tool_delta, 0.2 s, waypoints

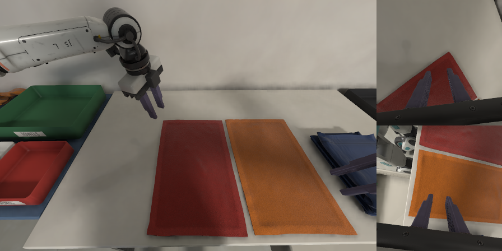R 342 322 143, -30 94 16, 0 -17 99, 31. L -109 336 403, 10 98 18, 41 -20 89, 39. Base. Head 0 46. Camera 1285, 0 72 70, 100 0 0

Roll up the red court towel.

L498504504500499463500 B500500500 E500500
